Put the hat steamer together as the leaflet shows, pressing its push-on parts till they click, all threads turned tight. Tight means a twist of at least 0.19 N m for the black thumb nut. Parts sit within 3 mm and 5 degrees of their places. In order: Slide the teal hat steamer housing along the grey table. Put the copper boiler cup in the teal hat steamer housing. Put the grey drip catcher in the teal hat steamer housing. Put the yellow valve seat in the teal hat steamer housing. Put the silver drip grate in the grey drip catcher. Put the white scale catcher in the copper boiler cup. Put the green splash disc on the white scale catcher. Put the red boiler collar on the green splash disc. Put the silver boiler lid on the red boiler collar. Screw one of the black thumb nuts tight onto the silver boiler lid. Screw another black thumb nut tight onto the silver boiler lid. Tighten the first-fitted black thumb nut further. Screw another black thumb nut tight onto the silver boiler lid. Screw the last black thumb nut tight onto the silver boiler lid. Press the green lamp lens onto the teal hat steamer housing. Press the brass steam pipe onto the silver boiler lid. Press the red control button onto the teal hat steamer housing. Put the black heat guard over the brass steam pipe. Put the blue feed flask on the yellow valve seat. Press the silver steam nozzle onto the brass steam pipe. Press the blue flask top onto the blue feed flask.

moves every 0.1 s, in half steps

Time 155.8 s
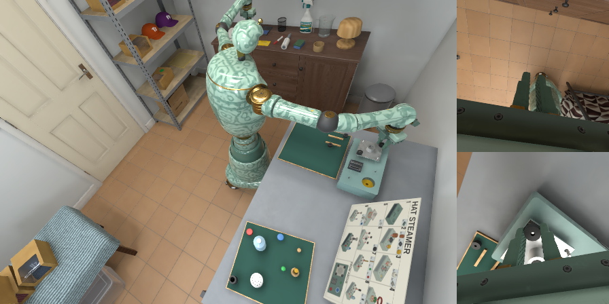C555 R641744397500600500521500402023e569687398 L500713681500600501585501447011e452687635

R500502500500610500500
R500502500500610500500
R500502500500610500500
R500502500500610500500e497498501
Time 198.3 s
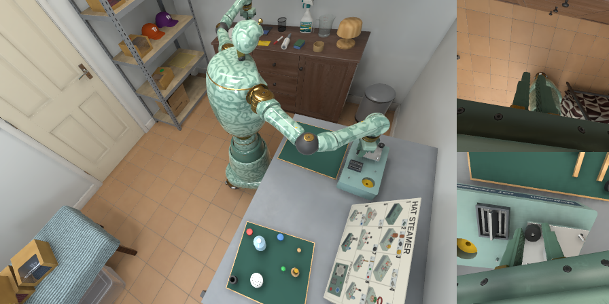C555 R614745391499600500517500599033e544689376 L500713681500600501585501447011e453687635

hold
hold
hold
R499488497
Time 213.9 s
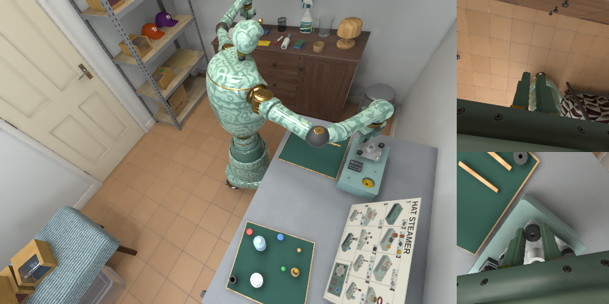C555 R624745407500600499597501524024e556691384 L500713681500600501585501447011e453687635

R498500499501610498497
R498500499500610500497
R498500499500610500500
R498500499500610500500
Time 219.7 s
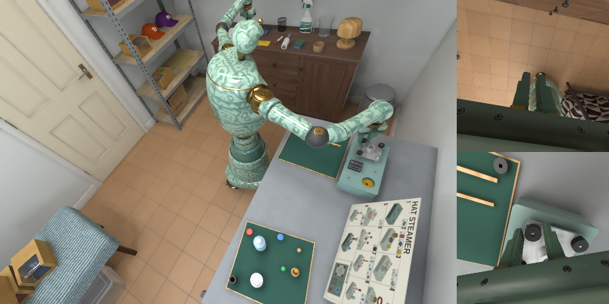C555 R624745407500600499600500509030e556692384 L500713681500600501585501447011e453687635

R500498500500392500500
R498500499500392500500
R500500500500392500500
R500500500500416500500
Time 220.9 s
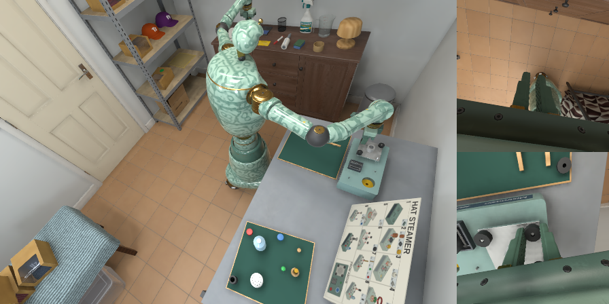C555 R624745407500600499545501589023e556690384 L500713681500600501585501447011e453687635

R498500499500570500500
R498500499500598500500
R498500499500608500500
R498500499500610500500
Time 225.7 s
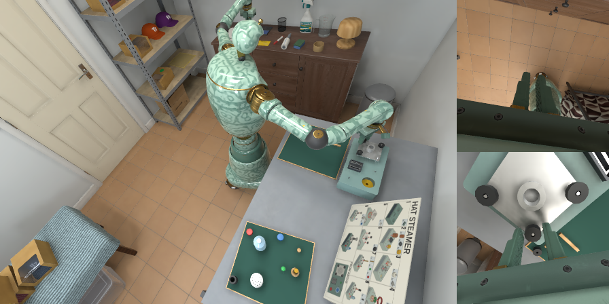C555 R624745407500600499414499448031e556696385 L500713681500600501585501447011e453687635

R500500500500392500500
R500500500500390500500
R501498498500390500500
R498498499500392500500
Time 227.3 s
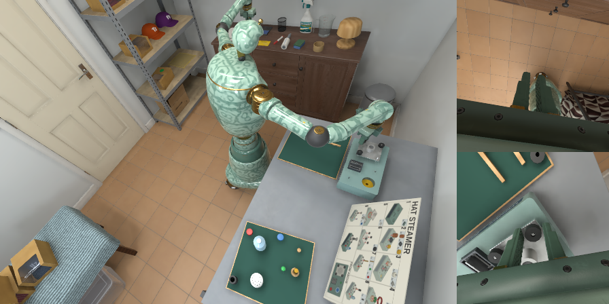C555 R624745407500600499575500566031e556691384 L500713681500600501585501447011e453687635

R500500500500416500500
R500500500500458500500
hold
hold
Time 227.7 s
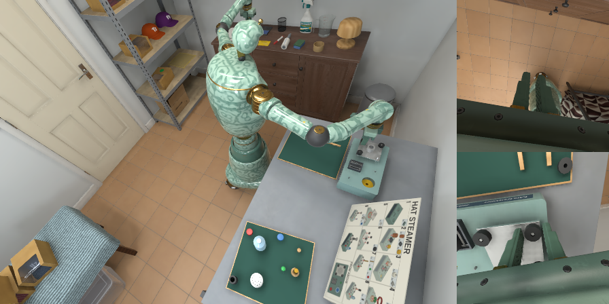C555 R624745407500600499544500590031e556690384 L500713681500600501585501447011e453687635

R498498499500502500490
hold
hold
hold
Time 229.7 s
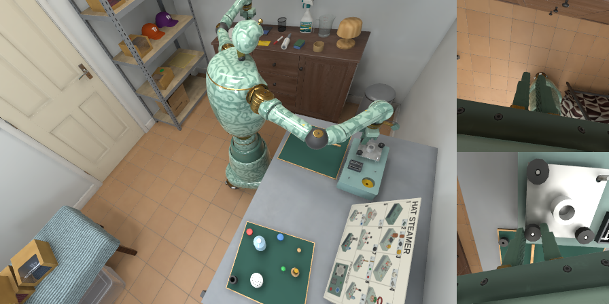C555 R624745407500600500466500406024e556695385 L500713681500600501585501447011e453687635

R501500498498610499500
R501500498500610500500
R501500498500608500500
R501500498498608499500
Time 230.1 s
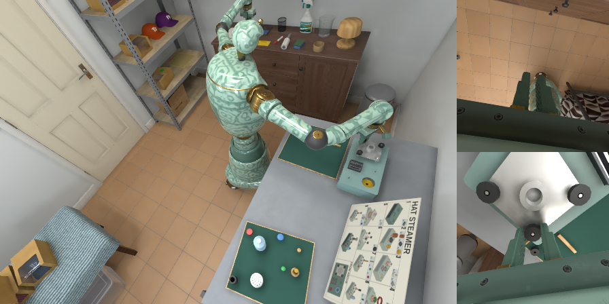C555 R624745407500600500408500461024e556697385 L500713681500600501585501447011e453687635

R501500498498610499500
R501500498500610500500
R499500497500608500500
R499500497500610500500
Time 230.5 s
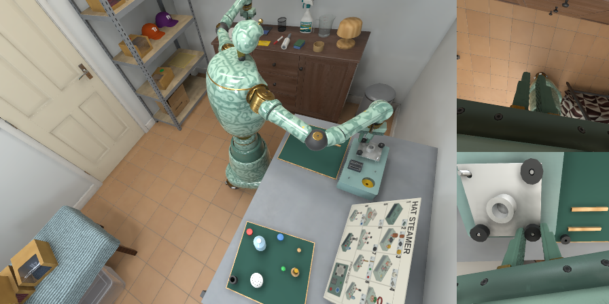C555 R624745407500600500409500542024e556699385 L500713681500600501585501447011e453687635

R499500497500610500500
R499500497500610500500
R499500497500608500500
R499500497500608500500
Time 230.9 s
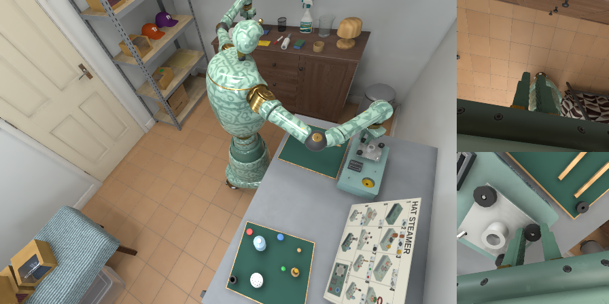C555 R624745407500600500470500595024e556701386 L500713681500600501585501447011e453687635

R499500497500584500500
R498500499500540500500
hold
hold
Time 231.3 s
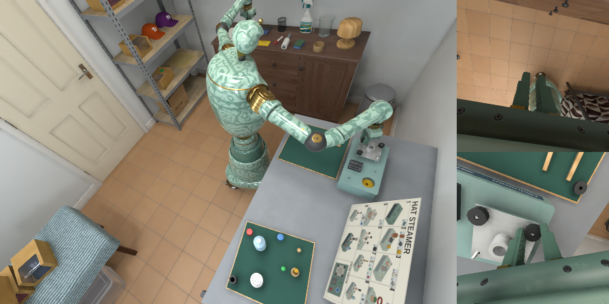C555 R624745407500600500498500600024e556703386 L500713681500600501585501447011e453687635

R498500499500500500510
R498500499500500500506
hold
hold
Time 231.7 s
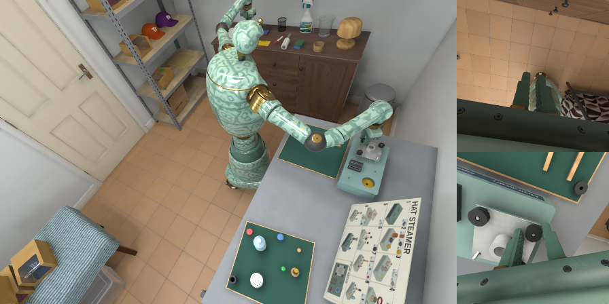C555 R624746407500600500498500600030e556703386 L500713681500600501585501447011e453687635

R500500500500492500500
R500498500500454500500
R498498499500412500500
R498498499500394500500
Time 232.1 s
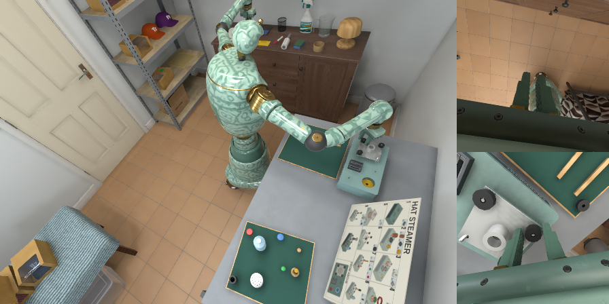C555 R624745407500600500455500589030e556702386 L500713681500600501585501447011e453687635

R500500500500392500500
R500500500500392500500
R498498499500390500500
R498498499500390500500
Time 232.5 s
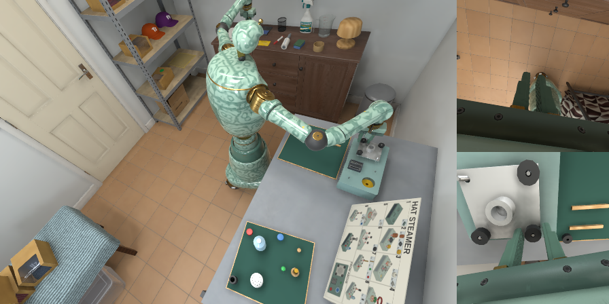C555 R624745407500600500404500527030e556699385 L500713681500600501585501447011e453687635

R500498500500392500500
R500500500500392500500
R500500500500392500500
R498498499500392500500
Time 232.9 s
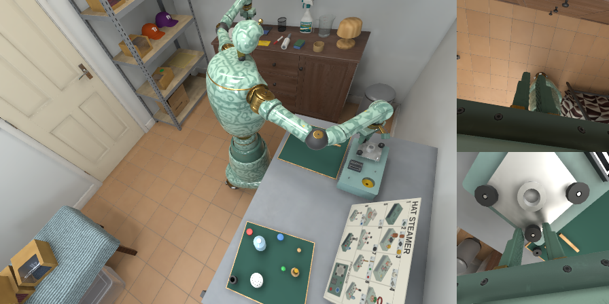C555 R624746407500600499414499448030e556697385 L500713681500600501585501447011e453687635

R498498499500390500500
R500500500500390500500
R500498500500392500500
R500498500500392500500
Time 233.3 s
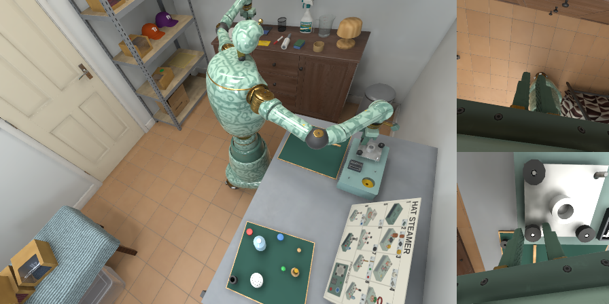C555 R624745407500600499480499402030e556695385 L500713681500600501585501447011e453687635

R500498500500392500500
R498500499502392501500
R499500497502392501500
R501498498500390500500
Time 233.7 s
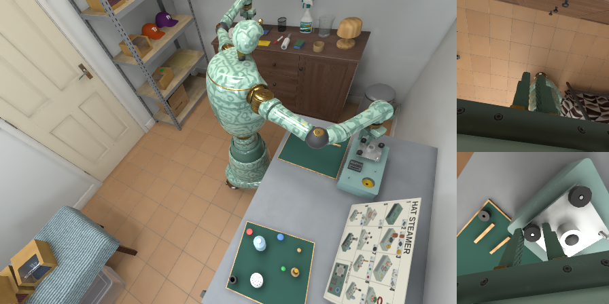C555 R624746407500600500559500419030e556694384 L500713681500600501585501447011e453687635

R500498500500390500500
R499498502500392500500
R498500499500392500500
R498500499500390500500
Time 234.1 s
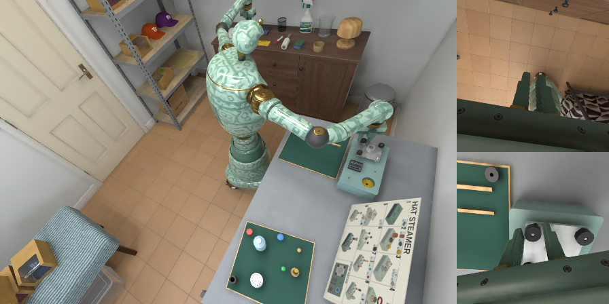C555 R624745407500600499599500489030e556692384 L500713681500600501585501447011e453687635

R500500500500390500500
R500498500500392500500
R498498499502392501500
R498500499501392503500
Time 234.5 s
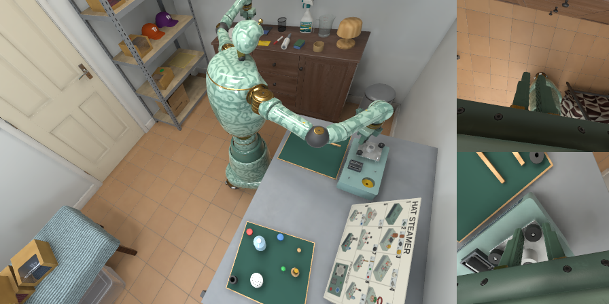C555 R624745407500600500576500565030e556691384 L500713681500600501585501447011e453687635

R500500500500400500500
R500498500500436500500
hold
hold
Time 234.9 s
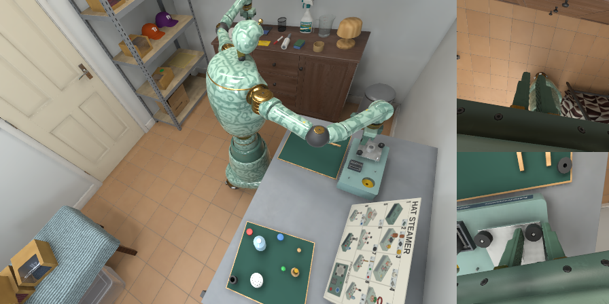C555 R624745407500600500546501589030e556690384 L500713681500600501585501447011e453687635

R500500500500500500486
hold
hold
hold
R498500499500508500492
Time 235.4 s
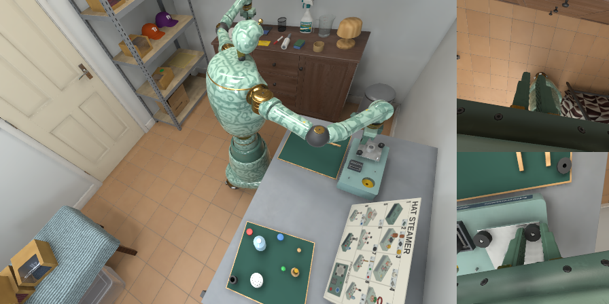C555 R624745407500600500545500589023e556691384 L500713681500600501585501447011e453687635

R498500499500546500500
R498500499500588500500
R498500499500606500500
R500500500498608499500
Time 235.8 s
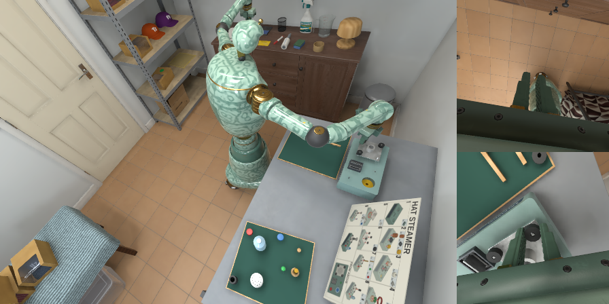C555 R624745407500600500585500552023e556691384 L500713681500600501585501447011e453687635

R500500500498608499500
R500500500500608500500
R500500500500610500500
R500500500500610500500
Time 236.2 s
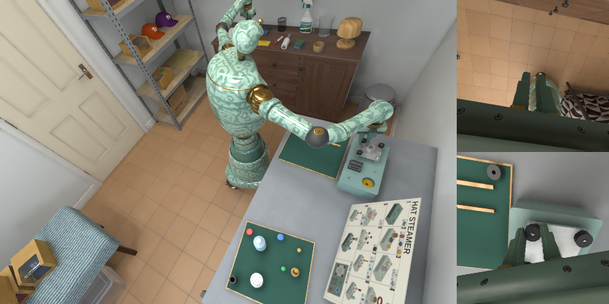C555 R624745407500600499596500473023e556693384 L500713681500600501585501447011e453687635

R500500500500610500500
R500500500500610500500
R500500500500608500500
R500500500498608499500
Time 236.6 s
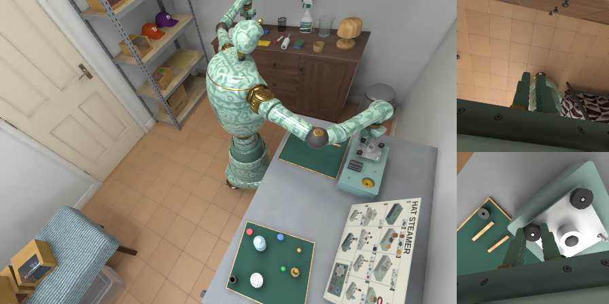C555 R624745407499600500545500411023e556694384 L500713681500600501585501447011e453687635

R500500500498610499500e496498499
R500500500498610499500
R501500498498608499500
R501500498498608499500
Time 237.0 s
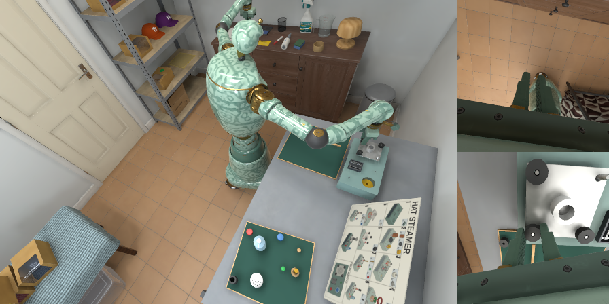C555 R624745407500600500465500406023e556695385 L500713681500600501585501447011e453687635

R501500498500610500500
R501500498500612500500
R500500500498612499500
R497500501498612499500
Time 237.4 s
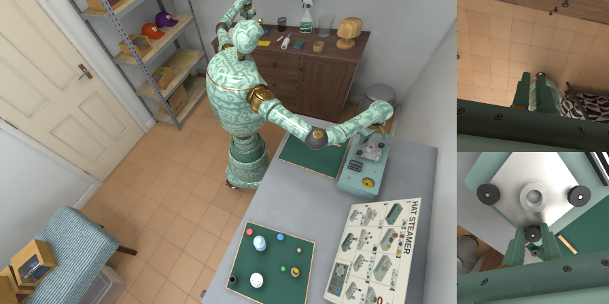C555 R624745407500600499407500463024e556696385 L500713681500600501585501447011e453687635

R499500502500610500500
R500500500500612500500
R501500498500614500500
R500500500500612500500
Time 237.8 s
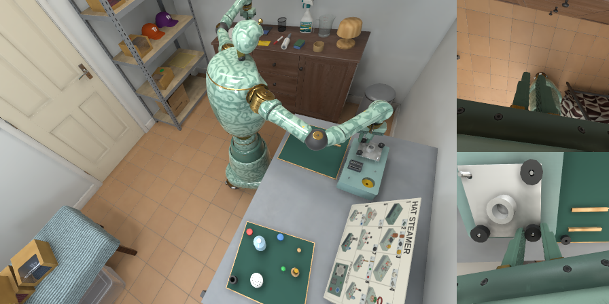C555 R624745407500600499410500543024e556698385 L500713681500600501585501447011e453687635

R500500500500612500500
R500500500500612500500
R499500497500612500500
R498500499501604498500
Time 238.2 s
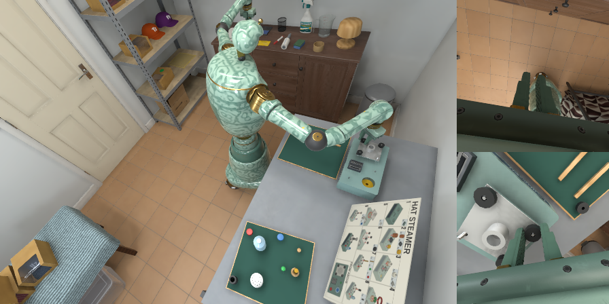C555 R624745407499600499470500596024e556701386 L500713681500600501585501447011e453687635

R500500500501566498500
R501500498500524500500
hold
hold
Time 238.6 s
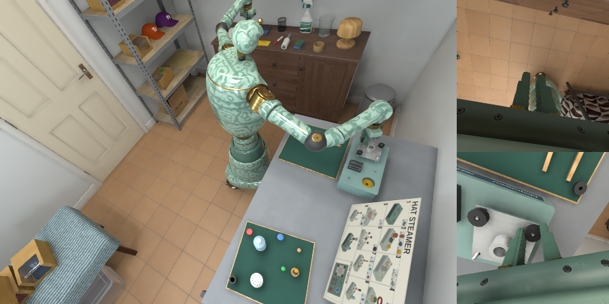C555 R624745407500600500498500600023e556702386 L500713681500600501585501447011e453687635

R501500498500502500510
R501500498500502500509
hold
hold
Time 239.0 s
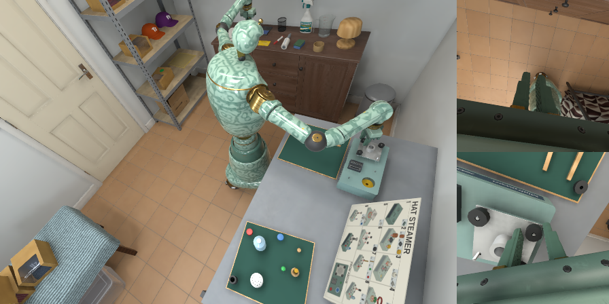C555 R624746407500600500499500600032e556702386 L500713681500600501585501447011e453687635

R497490501
R497476501
R500474500500474500500
R500486500500430500500
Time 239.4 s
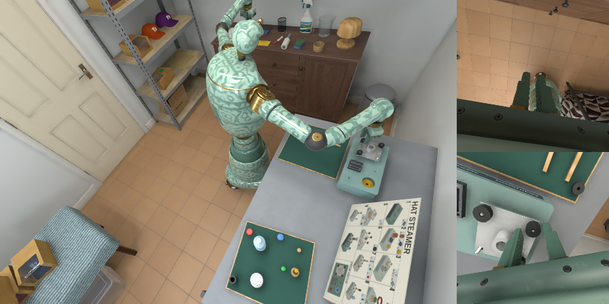C555 R624742407500600500491500600032e556700386 L500713681500600501585501447011e453687635

R500496500500402500500
R498500499500392500500
R498500499500390500500
R500498500500390500500
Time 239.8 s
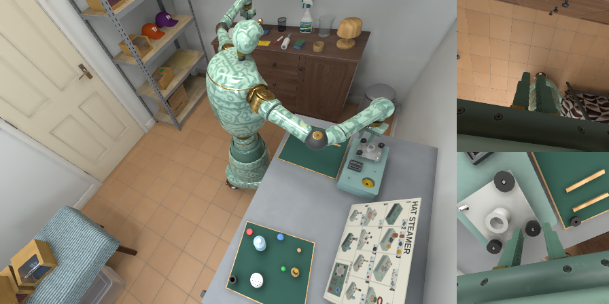C555 R624742407500600500424500564032e556697385 L500713681500600501585501447011e453687635

R500498500500390500500
R500500500500390500500
R500500500500390500500
R500498500500390500500
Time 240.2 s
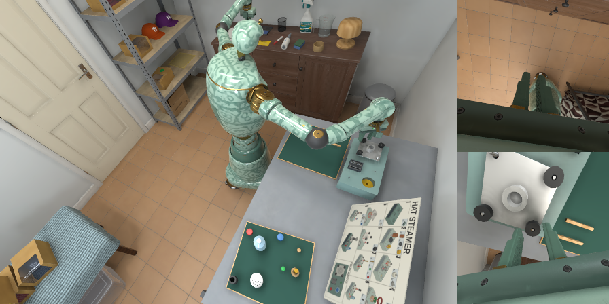C555 R624742407500600500401500487032e556695385 L500713681500600501585501447011e453687635

R498498499500390500500
R498498499500390500500
R500500500500390500500
R500500500500390500500
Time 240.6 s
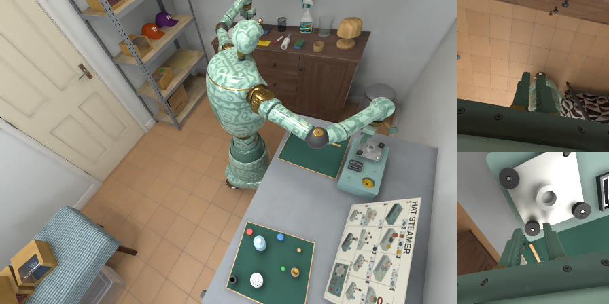C555 R624742407500600499444499417032e556693385 L500713681500600501585501447011e453687635

R499490502500416500500
R495476507500458500500
R491478522500482500507
R487492540500484500500
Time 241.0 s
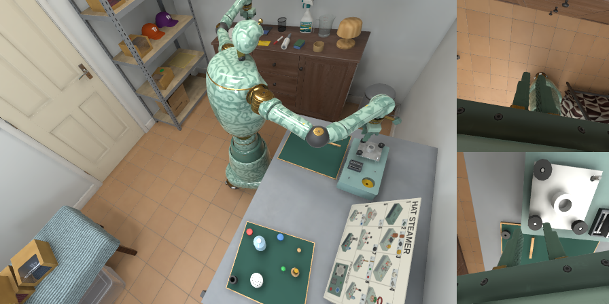C555 R623738409500600499482499402032e556692385 L500713681500600501585501447011e453687635

R479508558500480500513
R473520573500474500500
R474526576501472498500
R478530567503476499500
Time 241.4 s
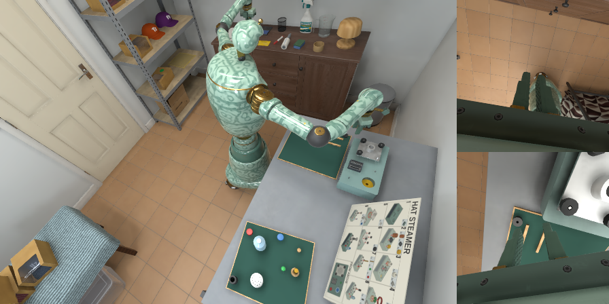C555 R618742424501600499500499400040e558694386 L500713681500600501585501447011e453687635

R483542549502482501500
R488560532502490501500
R493564517500494500500
R497552507500498500500
